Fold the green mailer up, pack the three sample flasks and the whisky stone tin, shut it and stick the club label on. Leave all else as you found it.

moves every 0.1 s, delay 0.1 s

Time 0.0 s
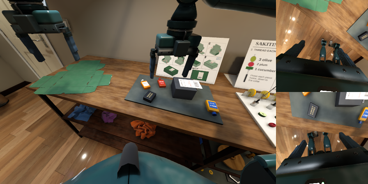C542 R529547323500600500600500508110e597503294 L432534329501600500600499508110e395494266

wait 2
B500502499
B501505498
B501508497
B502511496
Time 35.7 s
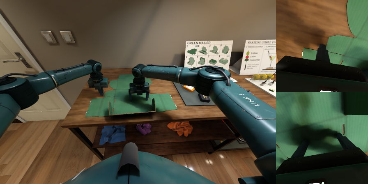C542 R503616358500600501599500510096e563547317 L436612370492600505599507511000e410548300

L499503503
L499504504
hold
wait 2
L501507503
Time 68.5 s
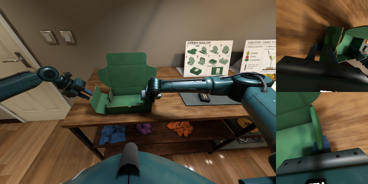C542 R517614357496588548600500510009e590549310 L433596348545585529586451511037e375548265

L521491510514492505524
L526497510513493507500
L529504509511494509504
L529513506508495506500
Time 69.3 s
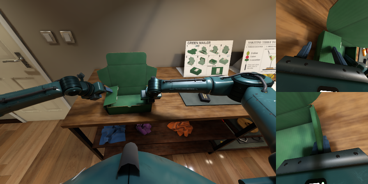C542 R517614357495588548600500510009e590549310 L453596353527574562590458511068e380551273

hold
L508506504499501503490e506497510
L518508506498502504489
L520508507498501505500
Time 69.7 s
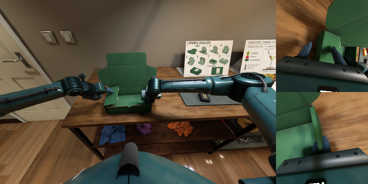C542 R518614357496588548600500510009e590549310 L454596353527574562591459510062e381551275

L518510505499500506500
L512513503498500511500
L505516502497500516491
L501518501495501518500
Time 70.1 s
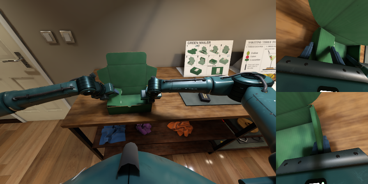C542 R517613357495588548600500510009e590549310 L462599355519578560595470510058e388551283

L502519499491502517490
L500520498487502514500
L500520496485502509490
L498520494482501505500
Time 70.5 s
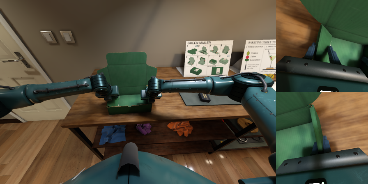C542 R518613357496588548600500510009e590549310 L461604355498586551599496511042e397549292

L498521492481501501490e510500507
L495518494485501499490
L495514495490501499490
L493510497494500500475
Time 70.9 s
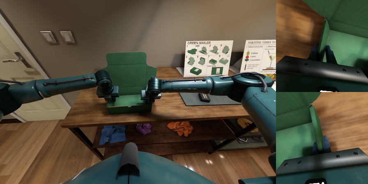C542 R517614357495588548599500510009e590549310 L459609352494595530599503510025e400548294

L495507498
hold
L499504499
hold
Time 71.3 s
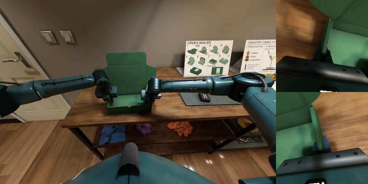C542 R517613357495588548599500510009e590549310 L457610352496596527599501510009e399549293

hold
hold
L499503501506501502504
L499502502514501502507
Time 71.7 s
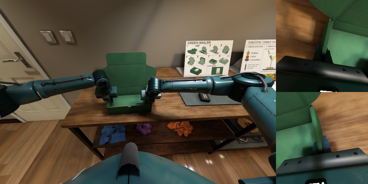C542 R517613357495588548599500510009e590549310 L457611352496596527599501510008e399549293

L499501504519501501500
L499501504518501500500
L499505503511501500500
L499510502
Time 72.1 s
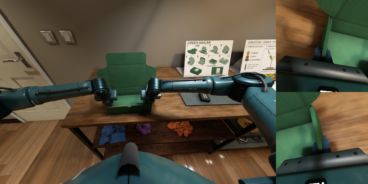C542 R517613357495588548599500511009e590549310 L456610352494587548599501511009e395551290

L499516502
L499520502
L499520501
L499519501499501499500
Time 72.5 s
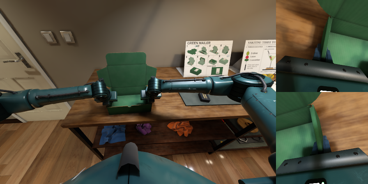C542 R517614358495588548599500510009e590549311 L456611353494585552599501511009e395552290

L499519501
hold
hold
L499518501499502500510
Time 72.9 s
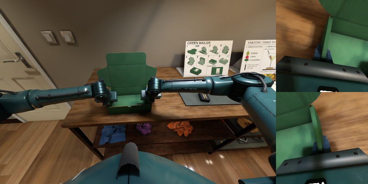C542 R517614358495588548599500510009e590549310 L456611353494585552599500511009e395552290

L499517501499501500503
hold
L498518502
L498521503e501505500
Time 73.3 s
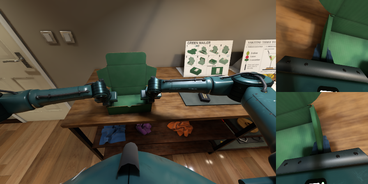C542 R517613358495588548599500510009e590549310 L457612353495586550599499510012e395552290

L498524502
L497527502
hold
L497527502
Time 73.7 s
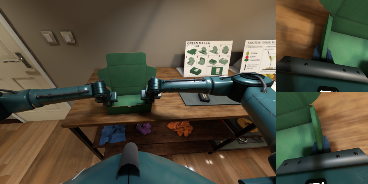C542 R517614358495588548599500510009e590549311 L457612353496587550599499510013e395552291

L497527503502500501500
hold
hold
R501502504505501500521 L497518503503500501508
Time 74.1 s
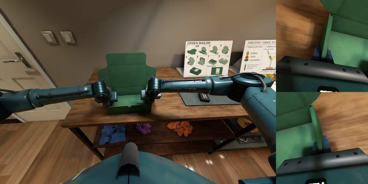C542 R517614358495588548599500510009e590549311 L457613353496587549600499510013e395552291

R503490505504501500500e504491499 L497509503503500501517
R503471504503501500500 L497500503
R502454499500501500540 L497489503503500501500
R505452491496500500540 L498471503501500501500
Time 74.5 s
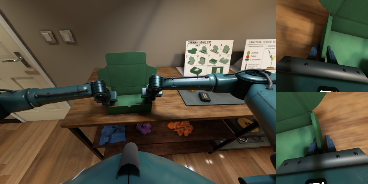C542 R518607358495587549600500509030e591545309 L457611351496587549600499510030e395551289

R511457482493500500500 L498456499499500500500
R518467471491500499500e518479489 L493455493497500500500e492475495
R524476462489500499500 L484461488495500500500
R527480458487500499500 L472473481494500499500
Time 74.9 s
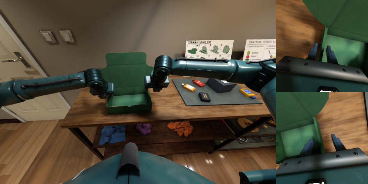C542 R523589350496591541600500509066e597535306 L455596351496588547600500510030e393543288

R525482461488500498500 L463484475493500499500
R515490475492500499500 L459489472493500500500
R505498491 L458490472493500500500
L458490473493500500500
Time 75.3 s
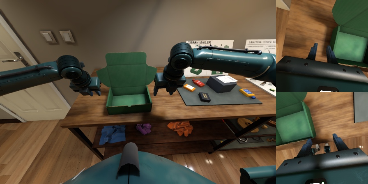C542 R532581335497596527600500509070e606532299 L441586340497592539600500510030e382539276

L458490473493500500500e479494461
R500501500500500499500 L458489472493500500500
L462490473493500499500
L476495484
